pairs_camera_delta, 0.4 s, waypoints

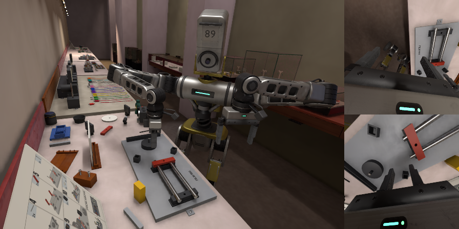R -81 120 798, -8 93 37, 14 38 -91, 40. L 224 93 662, -7 92 38, -99 -2 -13, 110. Base. Camera 1354, 7 -92 -38

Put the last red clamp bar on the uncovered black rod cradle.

R: position x=-84 y=-44 z=+66 rotation rx=-1.8 ry=+28.6 rz=+11.6 grip=+3 | L: position x=+0 y=+0 z=+0 | base forward=+0 left=+0 turn_left=+0.0
